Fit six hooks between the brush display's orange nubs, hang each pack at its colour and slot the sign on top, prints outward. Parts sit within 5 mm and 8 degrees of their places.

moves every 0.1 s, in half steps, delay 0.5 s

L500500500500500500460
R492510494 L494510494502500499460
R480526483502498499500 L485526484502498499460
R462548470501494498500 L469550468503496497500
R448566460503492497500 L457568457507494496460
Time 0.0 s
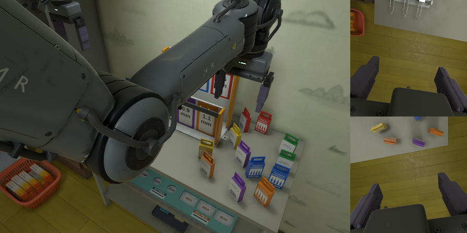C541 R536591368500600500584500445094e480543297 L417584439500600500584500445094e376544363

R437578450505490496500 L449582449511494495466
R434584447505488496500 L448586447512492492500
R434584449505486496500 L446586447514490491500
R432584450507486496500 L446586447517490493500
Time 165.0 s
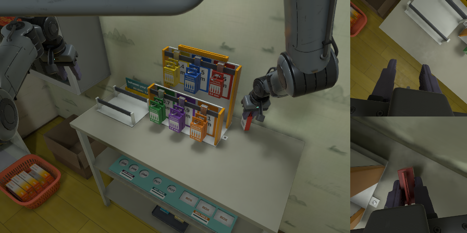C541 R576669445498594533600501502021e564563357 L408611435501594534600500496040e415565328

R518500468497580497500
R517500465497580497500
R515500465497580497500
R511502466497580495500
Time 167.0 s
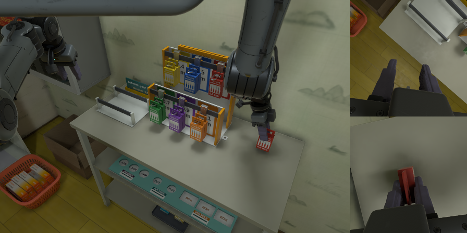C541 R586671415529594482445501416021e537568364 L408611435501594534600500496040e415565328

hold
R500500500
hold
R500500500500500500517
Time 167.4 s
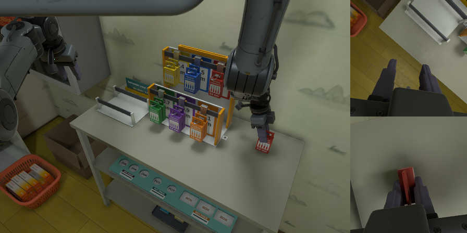C541 R586673415529594481445500416021e538567365 L408611435501594534600500496040e415565328

hold
hold
hold
hold
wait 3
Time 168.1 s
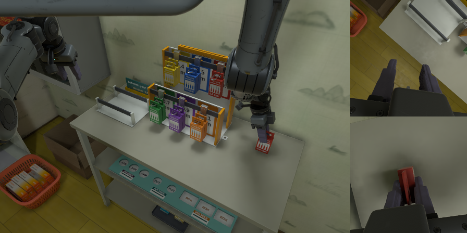C541 R586674415528594481445500416021e538567366 L408611435501594534600500496040e415565328

R498478501500500500524
R497456503500498500500e498506467
R495452505500494500500
R497454503500486500500
R497464503500466500500
R500476502500446502500
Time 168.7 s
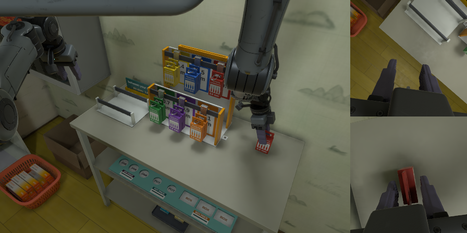C541 R586674415528594481445500416038e538567366 L408611435501594534600500496040e415565328

R501484502500434502500
R501484504500426502500
R500486500499424504500
R503490497499426504500e517492434
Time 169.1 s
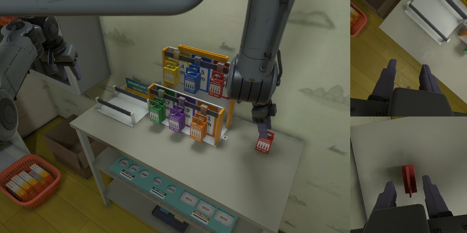C541 R585663416529594483450500413053e537568358 L408611435501594534600500496040e415565328

R504496493499426504500e519490441
R504500491499424504500e518488451
R503500488499426504500
R499498487499432504500
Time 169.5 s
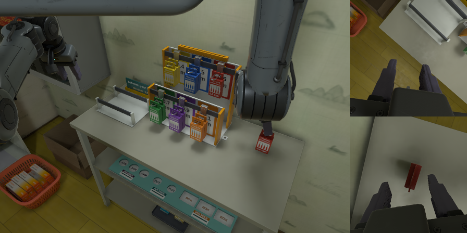C541 R585659417533595498497499400062e539569343 L408611435501594534600500496040e415565328

R501500488499448504500
R500502490499464504500
R499502496501482502500
hold
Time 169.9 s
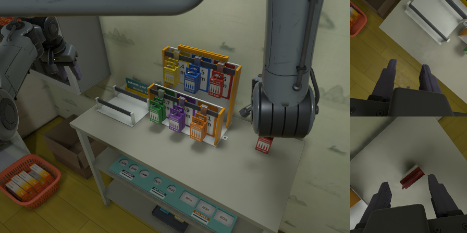C541 R586658415526595514553499415062e544566330 L408611435501594534600500496040e415565328

R500502500500500500500
hold
R500502500
R500518502
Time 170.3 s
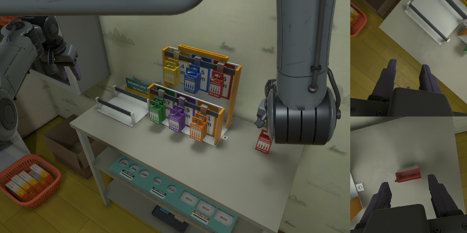C541 R586657413516596522583499444062e548564325 L408611435501594534600500496040e415565328

R499536504
R500552506500502500500
R503562505500502500497
R503556505
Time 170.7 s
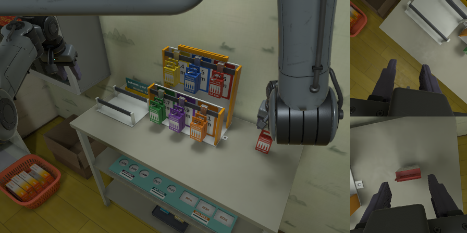C541 R586658413515596523584500446062e548564325 L408611435501594534600500496040e415565328

R503542503500500500496
R502522500
R500506500500500500497
hold
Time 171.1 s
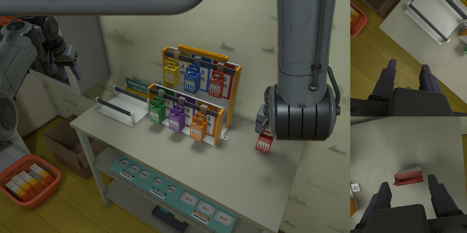C541 R586665413515596523583500445062e549565329 L408611435501594534600500496040e415565328

R500500502500500500497
hold
R500500500500500500497
hold
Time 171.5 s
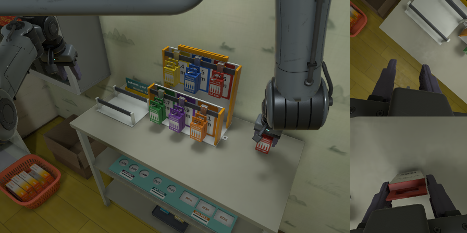C541 R587675414515596523583500445058e550566336 L408611435501594534600500496040e415565328

hold
R496476501498500500500
R489450503
R476426506498500501500
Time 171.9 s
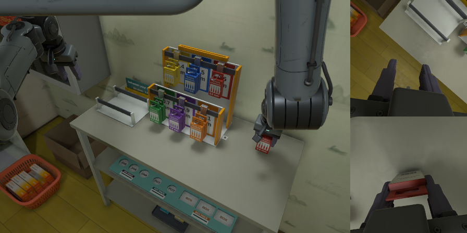C541 R587675414515596523583500445053e551566336 L408611435501594534600500496040e415565328

R459406508
R444396509498500501500
R436396509496500501500
R427402511
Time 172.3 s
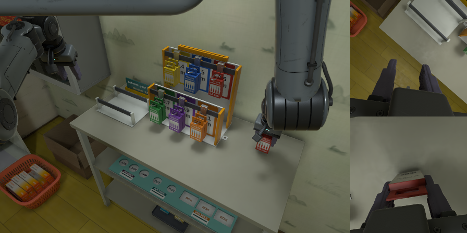C541 R586673414516596523583500445051e550566334 L408611435501594534600500496040e415565328

R419408511
R410416513
R405424517
R400442529
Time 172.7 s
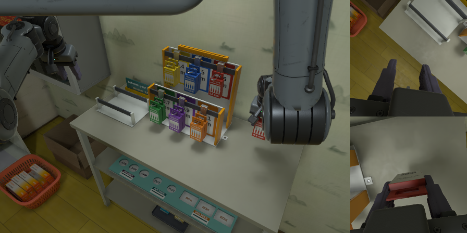C541 R578653416515597521583499445051e545565325 L408611435501594534600500496040e415565328

R398464538502500500500
R406492553
R420516562502498499500
R442524560504498499500
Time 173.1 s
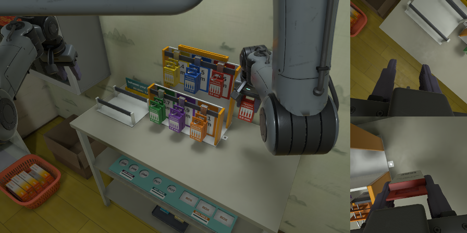C541 R560632418515597520583499445051e544563318 L408611435501594534600500496040e415565328

R466522543
R483514520
R494504507
hold
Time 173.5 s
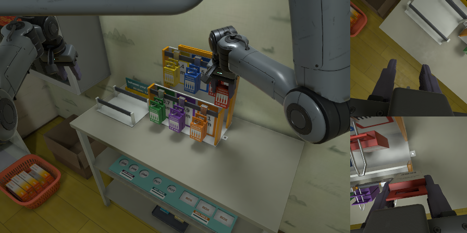C541 R538624426515597521583499445051e558563329 L408611435501594534600500496040e415565328

hold
R507502512
R516502525502500500500
R521504532
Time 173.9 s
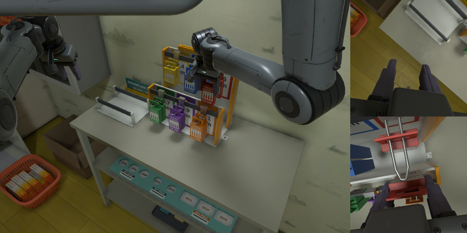C541 R529628436516596523584499445051e558565342 L408611435501594534600500496040e414565328

R521508530
R516506525
R512502517
R508504510
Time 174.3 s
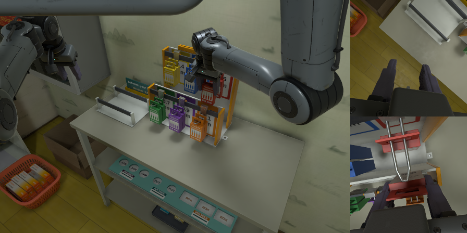C541 R530628437515596523584500445051e557566342 L408611435501594534600500496040e415565328

hold
hold
R500500500
hold
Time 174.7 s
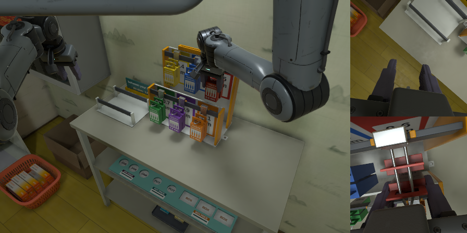C541 R534630443515596523584500445051e553567345 L408611435501594534600500496040e415565328

hold
R500500500500500500517
hold
hold
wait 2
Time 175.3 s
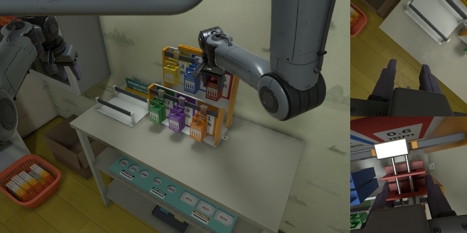C541 R535630445515596523584500445051e552567346 L408611435501594534600500496040e415565328

hold
hold
hold
R489488485 L484512500496490501482
R480472466500498500500 L465528501492476500500
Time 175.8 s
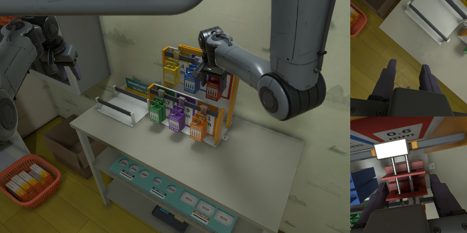C541 R535630445515596523584500445068e552567346 L408611435501594534600500496040e415565328

R484452451498480500500 L446542501486458499500
R499438448500458498500 L436550498482444498500
R520438460504444499500 L436550498480434497500
R542446473506440500500 L438548499479430495500
R549464484509452498500 L440544501482428491500
R544480490507470498500 L446544501484426490500
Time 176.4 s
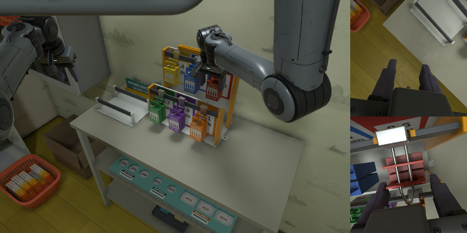C541 R533627441515596524584500446068e555566343 L404614436498595531600500505040e412565329

R528490495504486499500 L451544500484426488500
L450542504487428484500
L452542502492428484500
L454544503496426484500
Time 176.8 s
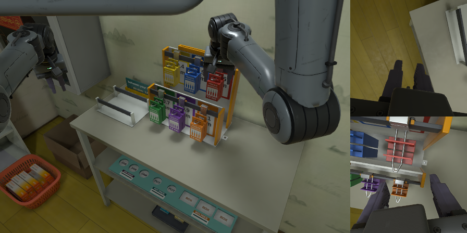C541 R537614432505595530598501482068e544565326 L390625435491599513586501552022e406567338

L450546502498428483500
L446550501501430482500
L447554497504432483500
L449554491508438485500
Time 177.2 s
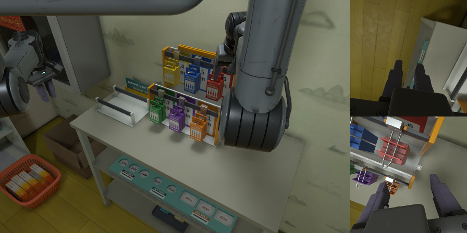C541 R543611431501594534600501496068e528565323 L378635436499600498544502590022e410569352

L460548486507454489500
L473536483504470493500
L486518488502486499500
hold
